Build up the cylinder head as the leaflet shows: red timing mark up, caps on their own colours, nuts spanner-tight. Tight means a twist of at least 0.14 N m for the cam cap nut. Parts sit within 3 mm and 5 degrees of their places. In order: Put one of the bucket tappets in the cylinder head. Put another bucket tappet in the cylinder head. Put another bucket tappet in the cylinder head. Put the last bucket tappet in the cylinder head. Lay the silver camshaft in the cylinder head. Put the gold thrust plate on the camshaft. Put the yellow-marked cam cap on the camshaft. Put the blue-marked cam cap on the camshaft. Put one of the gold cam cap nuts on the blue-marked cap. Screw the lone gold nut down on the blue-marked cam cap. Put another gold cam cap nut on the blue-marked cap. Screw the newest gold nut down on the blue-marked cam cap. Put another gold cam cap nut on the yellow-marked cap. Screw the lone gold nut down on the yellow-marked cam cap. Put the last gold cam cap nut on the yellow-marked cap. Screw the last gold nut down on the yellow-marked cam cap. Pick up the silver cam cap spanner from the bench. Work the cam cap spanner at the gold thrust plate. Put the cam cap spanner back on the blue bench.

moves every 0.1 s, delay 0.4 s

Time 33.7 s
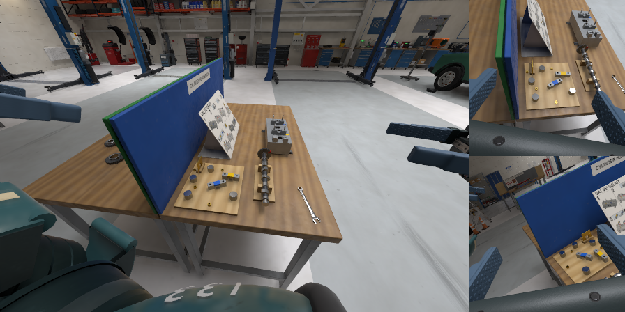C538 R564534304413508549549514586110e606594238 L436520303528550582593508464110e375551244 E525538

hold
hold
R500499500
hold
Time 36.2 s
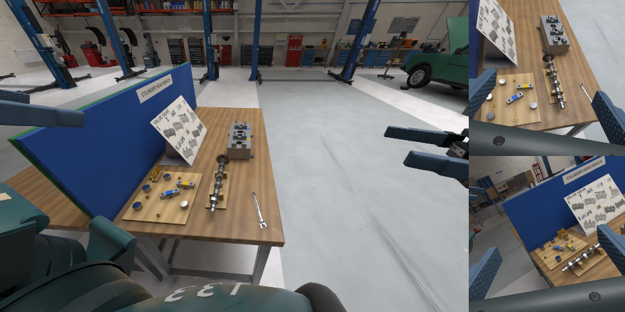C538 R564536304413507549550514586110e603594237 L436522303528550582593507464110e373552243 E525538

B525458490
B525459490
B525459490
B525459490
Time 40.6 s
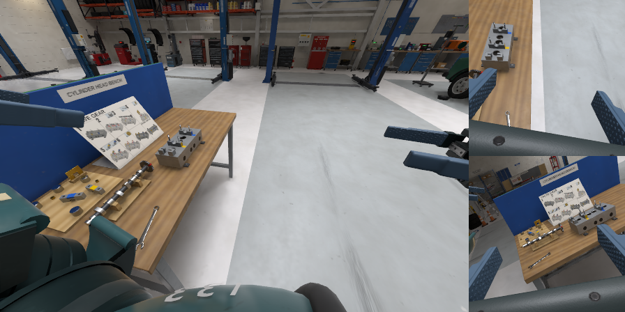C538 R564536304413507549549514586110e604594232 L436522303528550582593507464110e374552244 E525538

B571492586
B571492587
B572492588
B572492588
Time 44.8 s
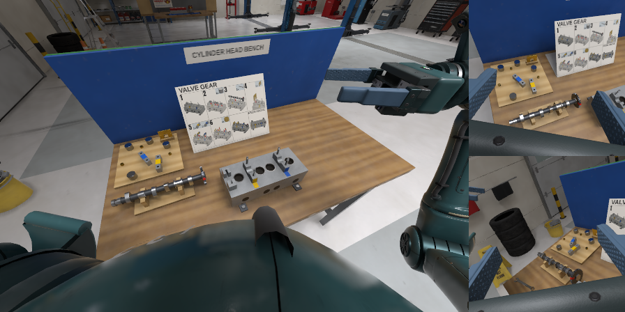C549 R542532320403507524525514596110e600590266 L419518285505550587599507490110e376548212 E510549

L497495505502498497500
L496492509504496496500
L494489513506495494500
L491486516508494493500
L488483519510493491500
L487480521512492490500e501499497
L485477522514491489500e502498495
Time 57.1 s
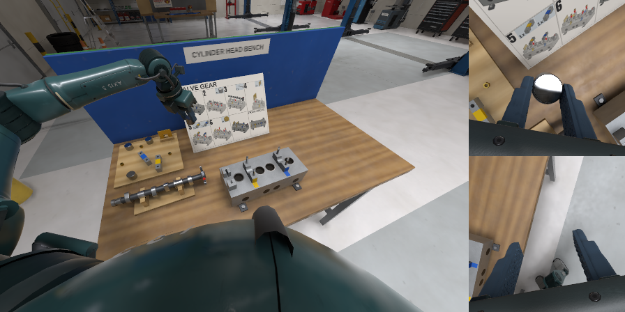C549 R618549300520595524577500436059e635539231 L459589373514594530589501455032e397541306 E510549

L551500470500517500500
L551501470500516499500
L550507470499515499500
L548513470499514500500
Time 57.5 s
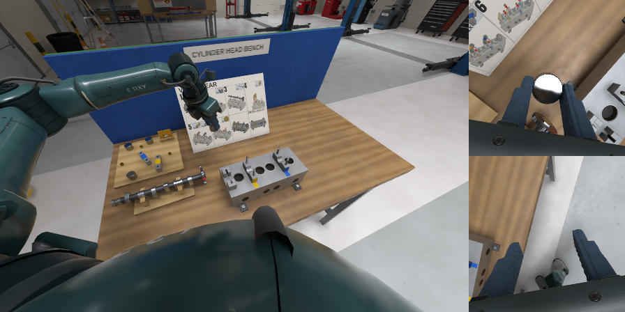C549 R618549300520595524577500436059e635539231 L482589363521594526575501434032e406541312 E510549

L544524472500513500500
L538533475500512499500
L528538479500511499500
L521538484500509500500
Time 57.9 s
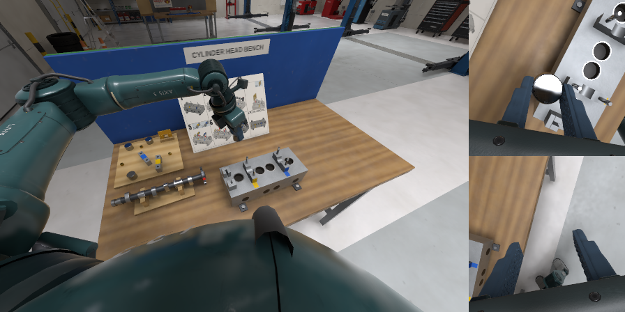C549 R618550300520595524577500436059e635539230 L504590351527594519558500418032e418542318 E510549

L512533490500505500500
L506526496
L501515499
hold
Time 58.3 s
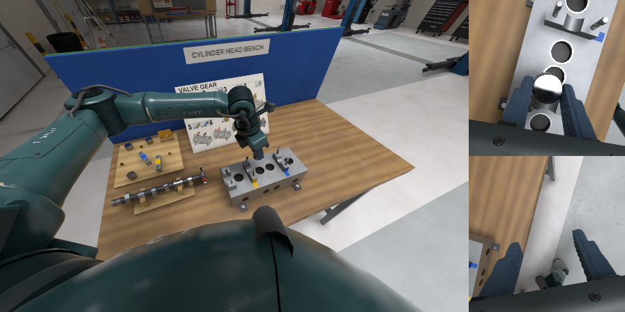C549 R618550300520595524577500436059e635539230 L520603340530594514542500409032e430549321 E510549

hold
hold
L499500501
L498503501501501500500
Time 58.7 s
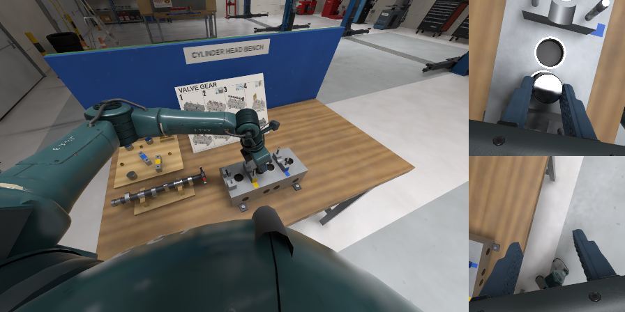C549 R618550300520595524577500436059e635539230 L524614338530594512538500407032e433555320 E510549

L497505501501501501500
L498505500
L499505500
L500506500
L500506500
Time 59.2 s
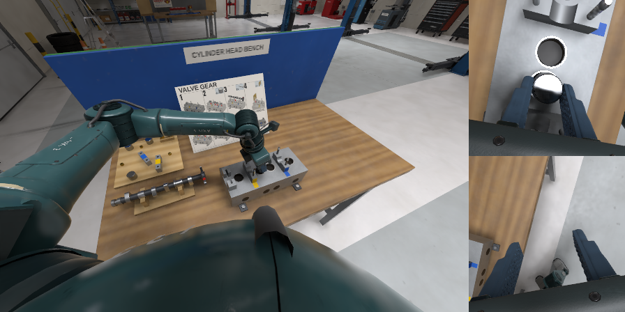C549 R618550300520595524577500436059e635539230 L523615338530594513538501407032e433555320 E510549

L500506500
L500506500
L500505500
hold
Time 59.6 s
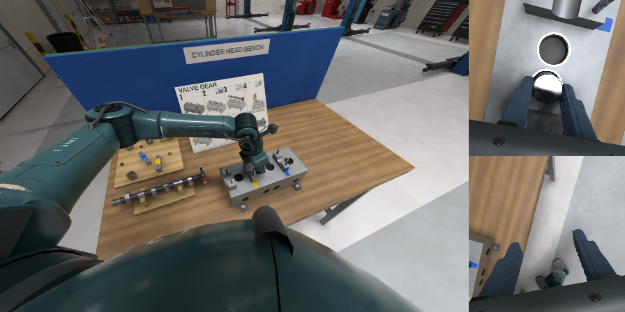C549 R618550300520595524577500436059e635539230 L523617338530595513537501407032e433556320 E510549

hold
L500501500500500500510
L500501500500500500506
hold
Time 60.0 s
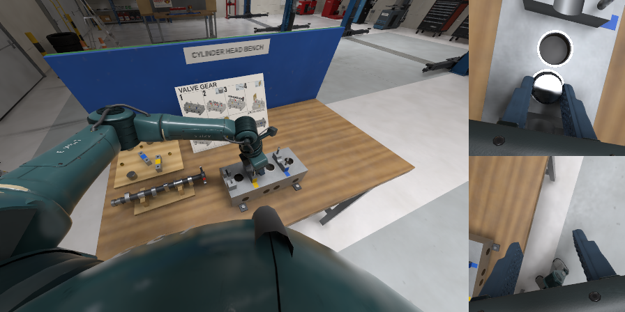C549 R618550300520595524577500436059e635539230 L523619338530595513537501407032e433557320 E510549

hold
L500497500
L500484500
L497469501501499500500
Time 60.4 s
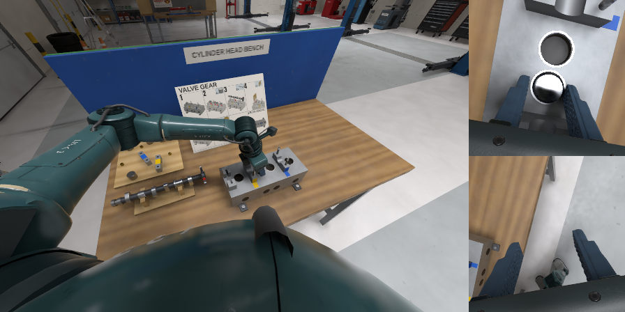C549 R618550300520595524577500436059e636539230 L523619338530595513537501407040e433557320 E510549

L489458501501496500500
L476459501500492500500
L460470502499488500500
L448485503499486500500e454487488
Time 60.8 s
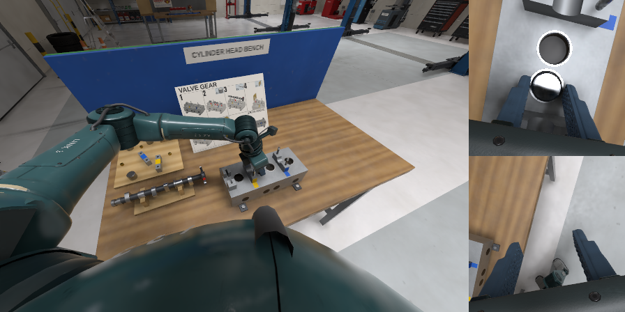C549 R618550300520595524577500436059e635539230 L523617338530595513537501407038e433556320 E510549

L442495503500484500500
L441499503500483500500
L440500503499481500500
L441501503499480500508
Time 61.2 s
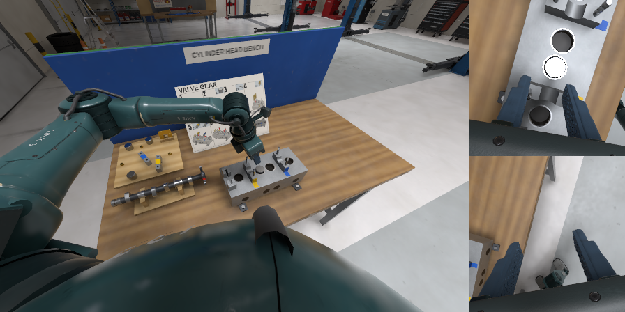C549 R618550300520595524577500436059e635539230 L513601338528594517547502412038e423549319 E510549

L440501503500479501500
L441501503500479501500
L441500503500479500500e464491464
L440500503500478500500
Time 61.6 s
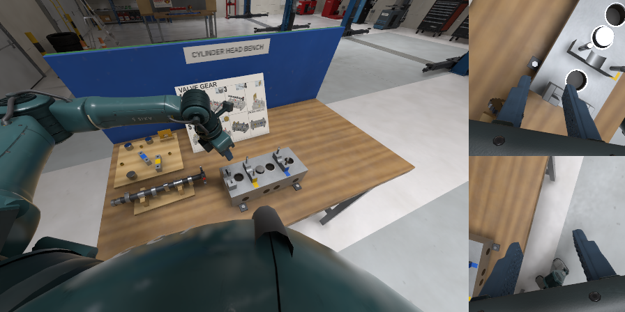C549 R618549300520595524577500437059e635539231 L489600339524594523567501426038e403546310 E510549

L440500503500478500500
L441501502499478501500
L440500502500478501500
L440500502500479500500
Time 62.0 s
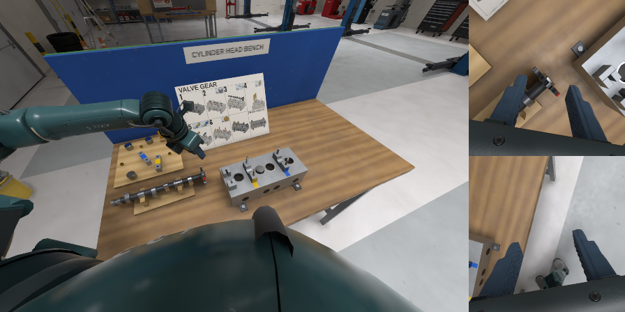C549 R618549300520595524577500436059e635539230 L464600340516594529586501450046e386544295 E510549

L440502502500479500500
L441506501500480500500
L443514501500480501500
L446523501500481501500
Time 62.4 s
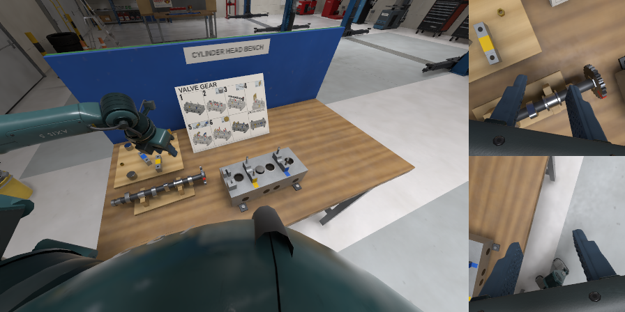C549 R618549300520595524577500436059e635539230 L439600340506594533598501480046e375542279 E510549

L453533501500483500500
L460540501500484500500
L468541500500487500500
L475537500500490500500
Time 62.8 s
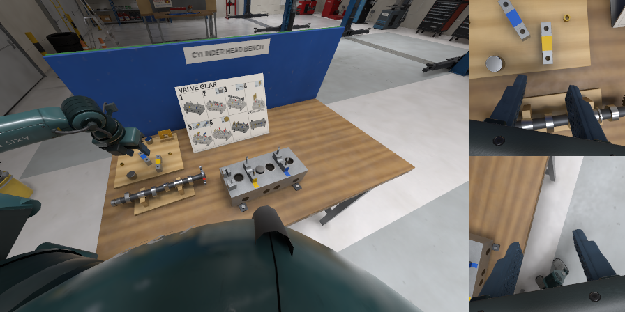C549 R618549300520595524577500436059e635539230 L414603341497594533600500509046e370540265 E510549

L484531500500494501500
L492523500501497501500
L497512500
hold
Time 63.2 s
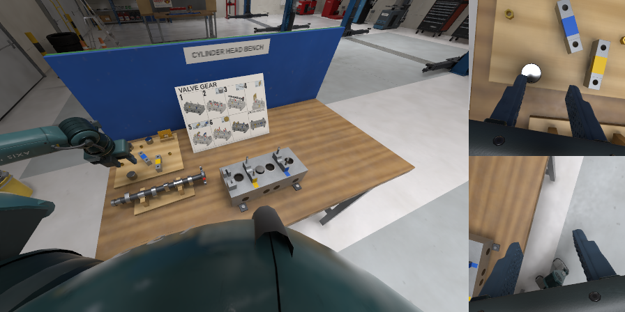C549 R618549300520595524577500436059e636539230 L397618341490594531595500532046e369540262 E510549

hold
L501506500
L501512500
L501515500
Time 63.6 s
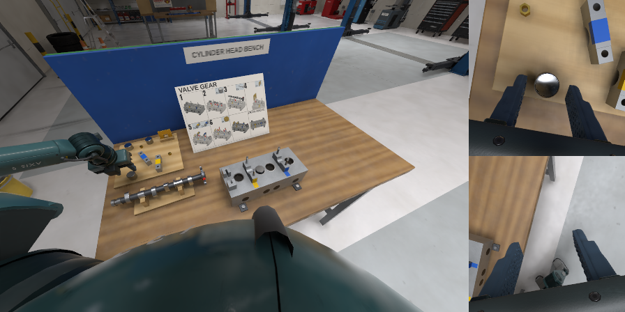C549 R618549300520595524577500436059e635539230 L392628341487594531593500537046e370542264 E510549

L501513500
L501511500
L501509500
hold
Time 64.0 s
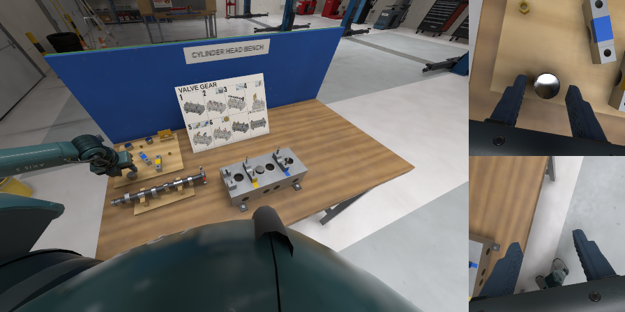C549 R618549300520595524577500436059e635539230 L392631341487594531593501537046e370542266 E510549

hold
L500500500
hold
L500500500499500500460
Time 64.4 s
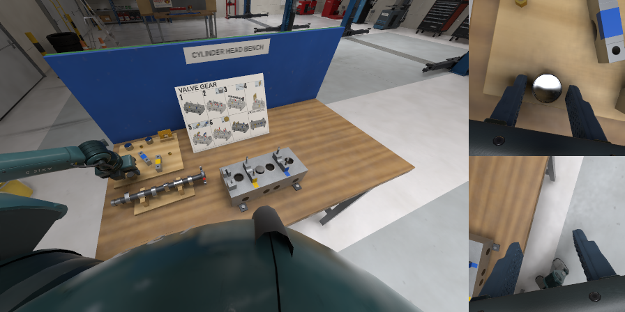C549 R618549300520595524577500436059e635539230 L393635341487594531593500537046e371544268 E510549

L500500500499500500460
L500500500500500499460
L500500500500500499465
L500500500500500500500
L500500500
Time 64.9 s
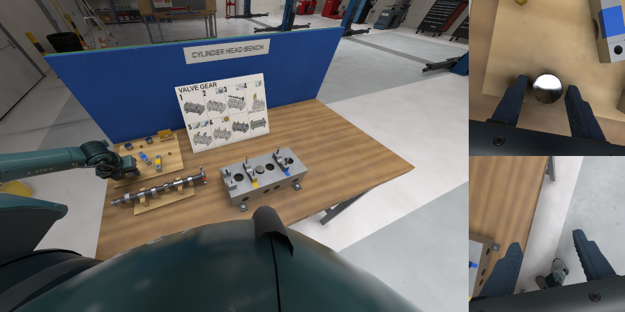C549 R618549300520595524577500436059e635539230 L393636341487594531593501537039e371544268 E510549

hold
hold
L502486500
L506471500
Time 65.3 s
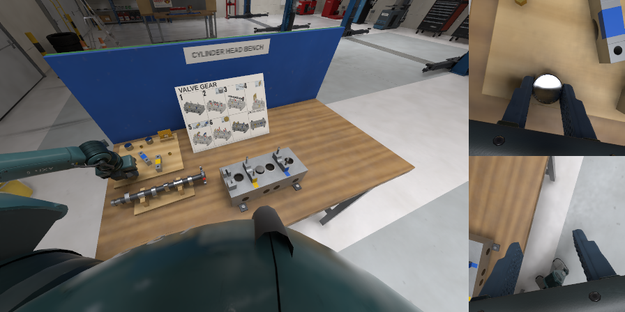C549 R618549300520595524577500436059e635539230 L393636341487594531593500537031e371544268 E510549

L515458501500503500500
L525453500500506500500
L531450501500508500500
L534452501500509500500
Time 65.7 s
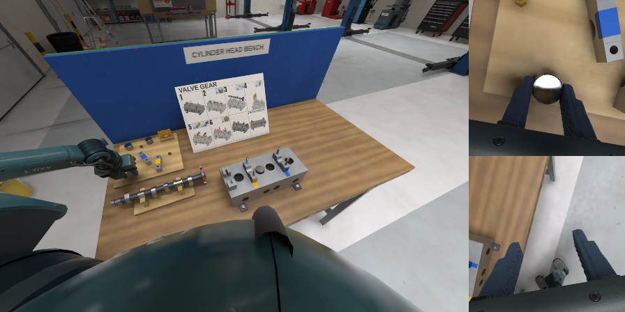C549 R618549300520595524577500436059e636539230 L393632341487594531593500537031e371544267 E510549

L539456500500510500500
L544460500500511500500
Re501500500 L550469501500511500500e508500525
L554477501500512499500e511500533
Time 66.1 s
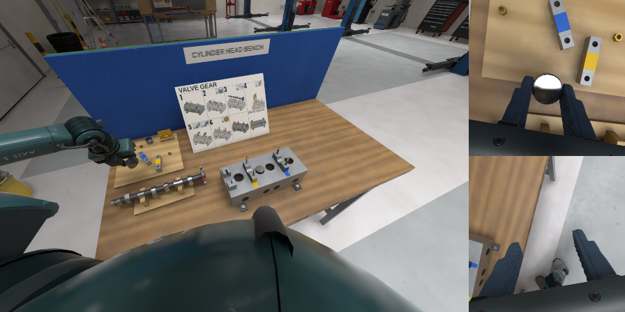C549 R618549300520595524577500436059e635539230 L406610341490594532596500527031e370540264 E510549

Re500498498 L558488500499513499500e515501538
L559495500499513500500
L560499500500513500500
L560500500500513500500
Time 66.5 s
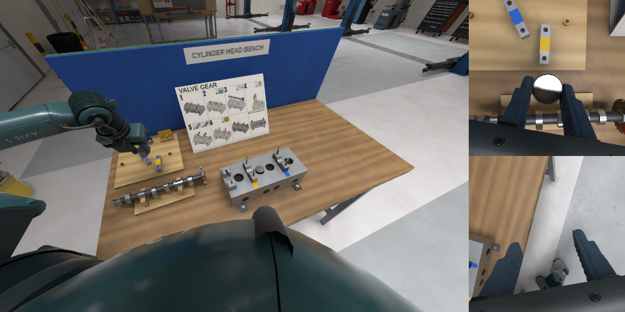C549 R618550300520595524577500436059e635540231 L423598341495594533599501514031e371541270 E510549

L560500500500513499500
L560500499500513499500e535503539
L560499499500514499500e539502537
L560499500501514500500e542503535
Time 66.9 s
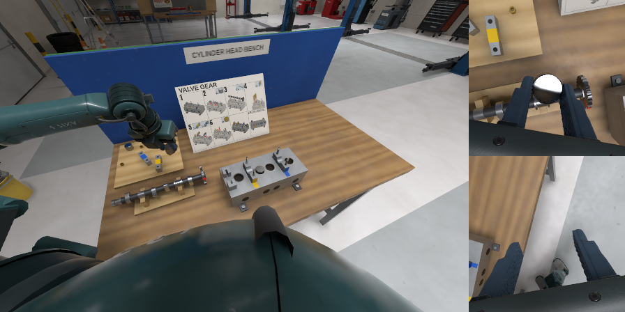C549 R618550300520595524577500436059e636539230 L447595342501594533600501495031e379542287 E510549

L560500499500513500500e545504532
L560500499500512500500e548502529
L560499499500512499500e547501524
L560500499500512499500e548502520
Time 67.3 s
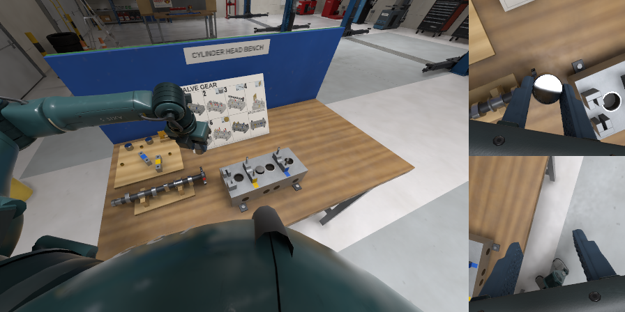C549 R618550300520595524577500436059e636539230 L472595342508594532597500475031e394544304 E510549

L559501499500512499500e549502516
L559504499500511499500e552502513
L558510499501510499500
L553519499501510500500
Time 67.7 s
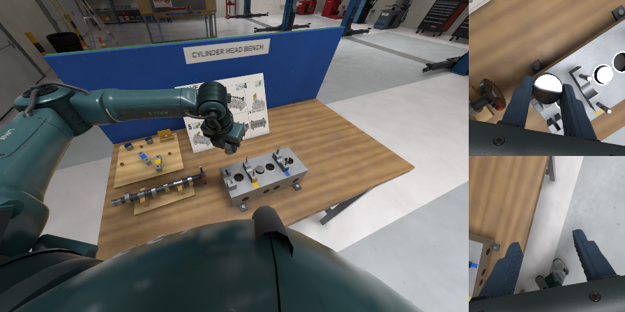C549 R618550300520595524577500436059e635539230 L497596342513595530591500459031e414545316 E510549

L541528499500508500500
L528534500500506499500
L515534500501504499500
L506528500
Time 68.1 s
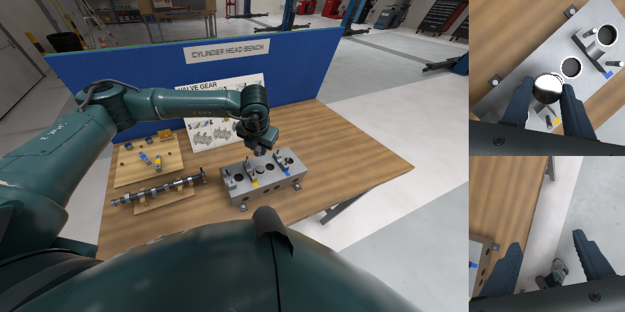C549 R618549300520595524577500436059e635539230 L522598342518594528583501445031e435546322 E510549

L501516500
hold
hold
hold
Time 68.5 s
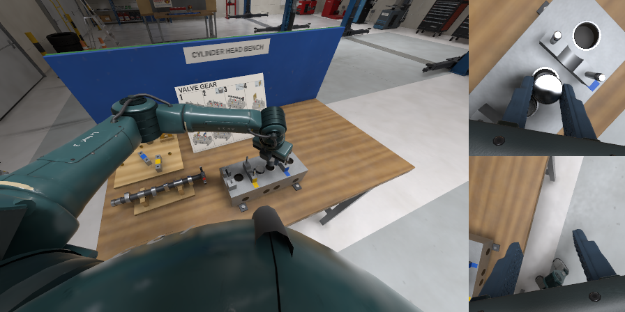C549 R618549300520595524577500436059e635539230 L533612342520594526579501438031e448552322 E510549

L500501501
L500504501
L500506501
L499506500
L499506500
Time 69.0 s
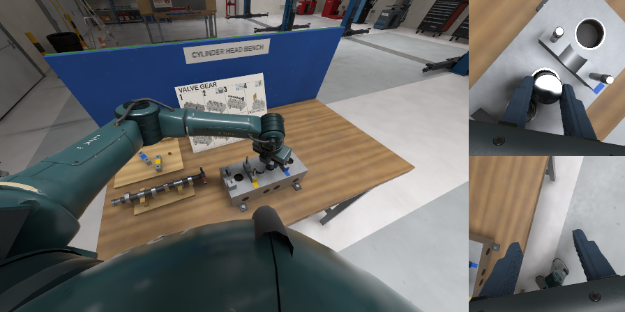C549 R618549300520595524577500436059e635539230 L533614342520594527579501438031e448555321 E510549

L500506500
L500506500
L500505500
L500504500
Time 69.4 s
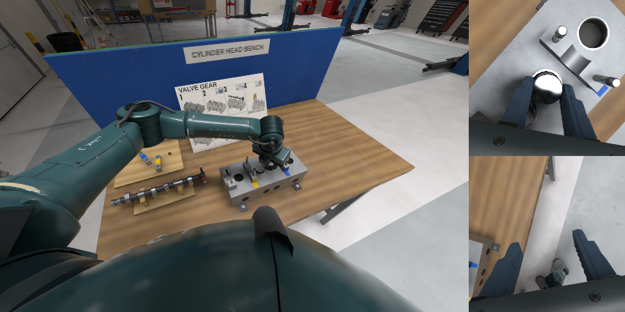C549 R618549300520595524577500436059e635539230 L533616342520594527579501438031e448556321 E510549

L500502500
hold
hold
L500500500500500500510
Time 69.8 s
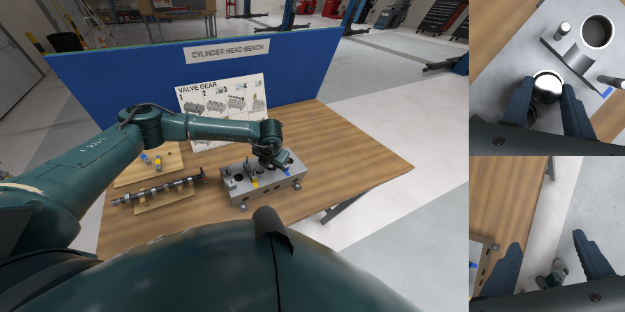C549 R618549300520595524577500436059e635539230 L533619343520594527579501438031e448557321 E510549

L500500500500500500507
hold
hold
L500493500
L500479500
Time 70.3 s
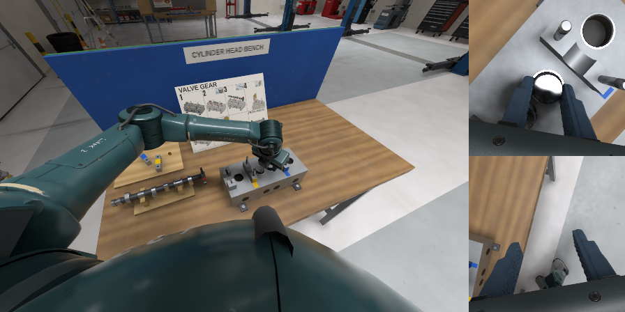C549 R618549300520595524577500436059e635539230 L533619342520594527579501438036e448557321 E510549

L495466502500499500500
L487458505500497500500
L474463511500495500500
L460476517500493500500
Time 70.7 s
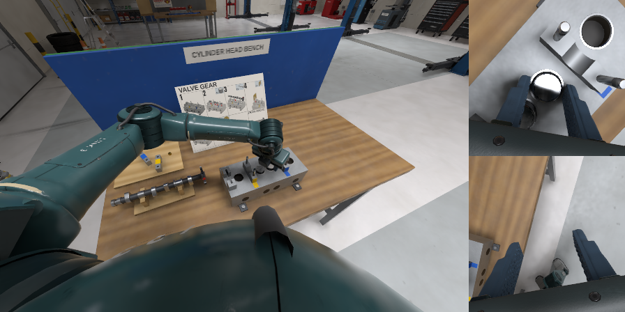C549 R618549300520595524577500436059e635539230 L533617342520594527579501438038e448557321 E510549

L450489520500491500500
L446496521500491500500
L446499521500490500500
L446501521500490500500e459495489
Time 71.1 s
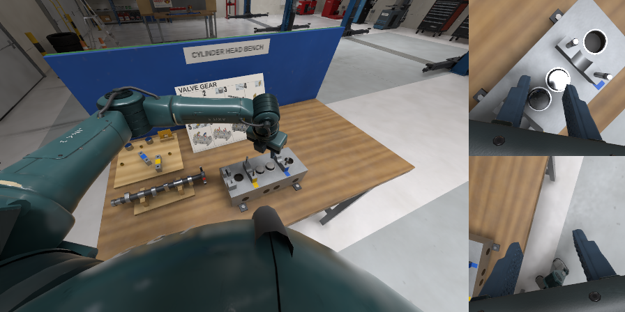C549 R618549300520595524577500436059e635539230 L525602346519594528582501442038e442549322 E510549

L446500521500489500508
L446500521501489500500
L445501521501488500500
L445501521500488500500
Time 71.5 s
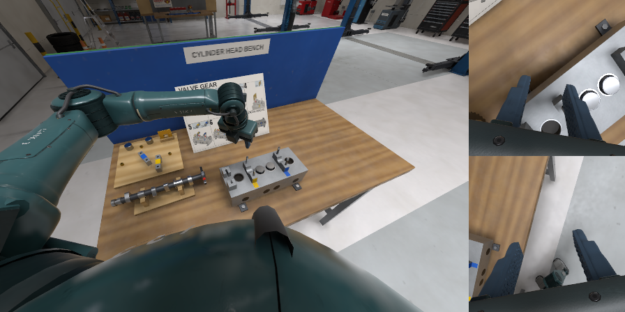C549 R618549300520595524577500437059e635539230 L503600354515594530589500454038e424548320 E510549

L445500522500487500500
L446500521500487501500
L446500520501488501500
L446500521501488500500
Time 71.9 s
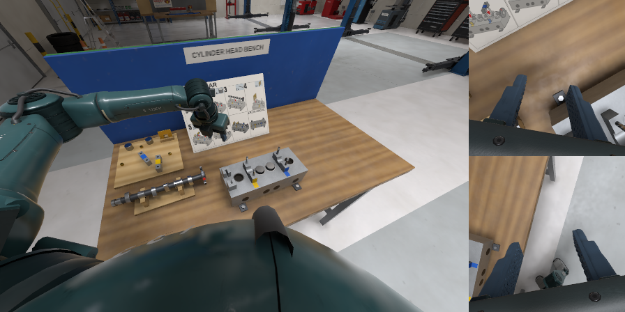C549 R618550300520595524577500436059e635539230 L480600362511594533595500470046e408547313 E510549

L446500521501487500500e482494486
L446500521500487500500
L446500521500488500500
L446500520501488500500
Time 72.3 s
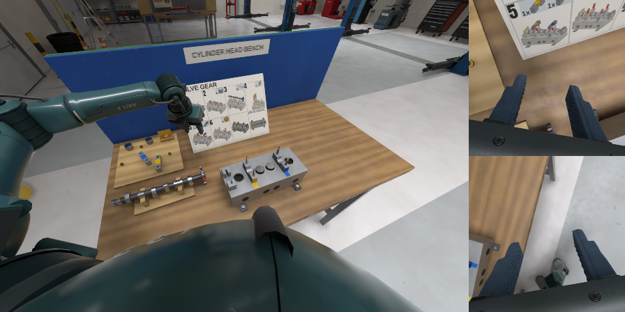C549 R618550300520595524577500436059e635539230 L457600370504593535599500487046e397546306 E510549

L445501520501488500500
L445503520501488500500
L448509520501489501500
L450517519501490501500
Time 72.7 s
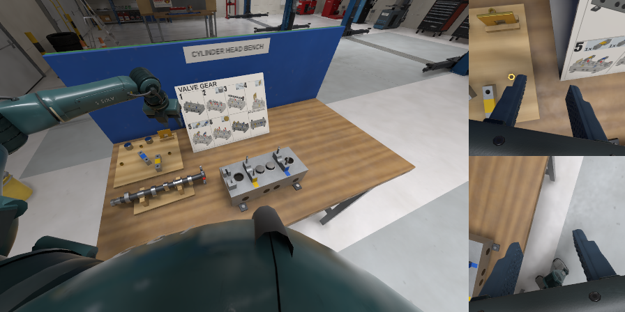C549 R618549300520595524577500436059e635538231 L434600379498593536600500505046e391544301 E510549

L454527517500490500500
L459536515500490500500
L467540512501492501500
L474540509501493501500
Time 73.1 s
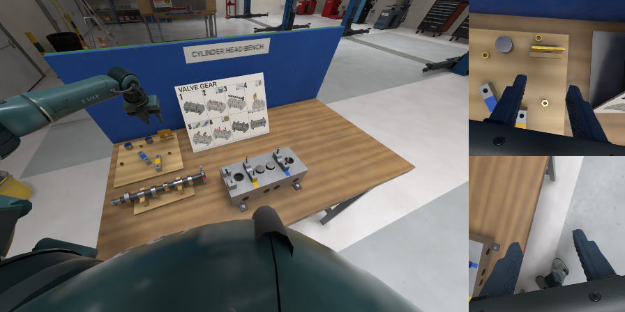C549 R618549300520595524577500436059e635539231 L412602387492593536598500522046e388545298 E510549

L481536507501495500500
L489530505
L495520502500499500500
L499509500
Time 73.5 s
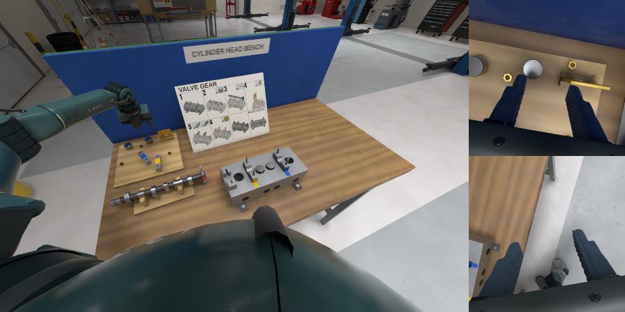C549 R618549300520595524577500436059e635538231 L395617393487593535594500534046e392550301 E510549

hold
hold
hold
L500509501
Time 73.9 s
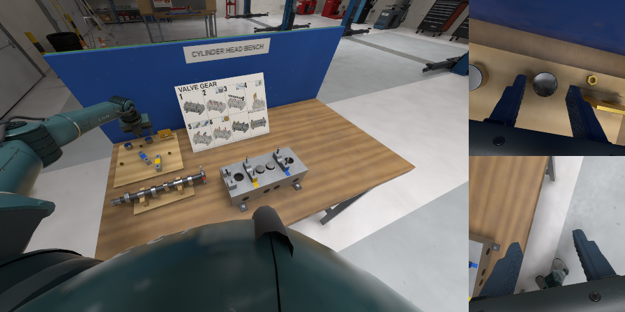C549 R618549300520595524577500436059e635538231 L391627394487593534593499538046e396556303 E510549

L499517501
L500519500
L500514500501501501500
L500508500
L500503500500500500500
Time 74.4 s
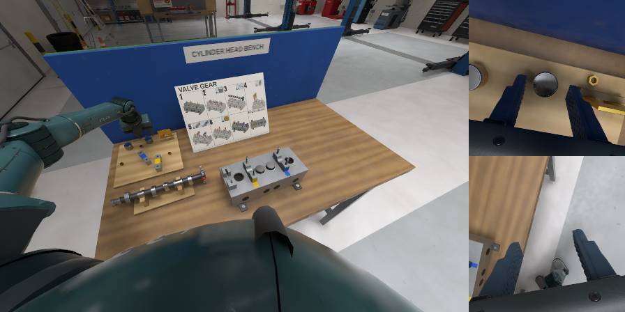C549 R618549300520595524577500436059e635538231 L390628394486593534593500538046e397556304 E510549

hold
hold
L500500500500500500460
L500500500500500500460
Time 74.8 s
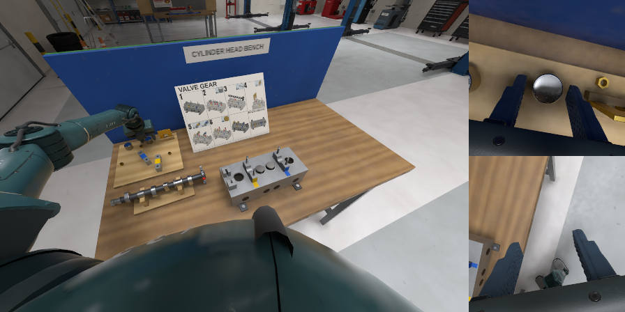C549 R618549300520595524577500436059e635538231 L390635394486593535593500537046e399559304 E510549

L500500500500500500460
L500500500500500500464
hold
hold
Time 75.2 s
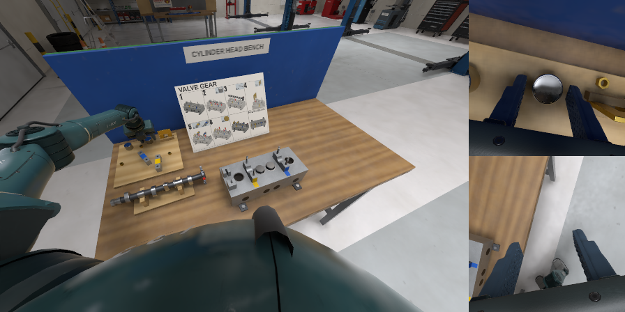C549 R618549300520595524577500436059e635538231 L390635395486593535593500537045e399560305 E510549

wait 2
L502486500
L505471499500501500500e488482495
L514457496500504500500
L524453494500507500500
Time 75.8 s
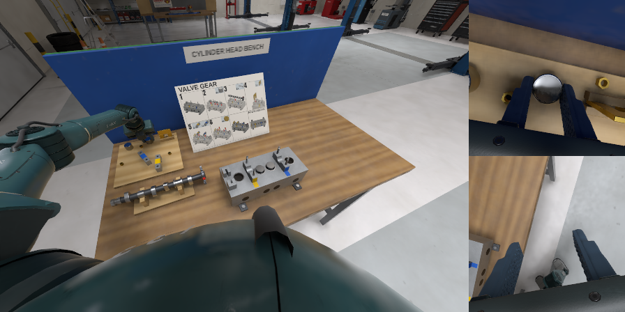C549 R618549300520595524577500436059e635538231 L390635395486593535593500537032e399560305 E510549

L530452493500509500500
L533451492500510500500
L534452491499512500500
L535452491499513500500
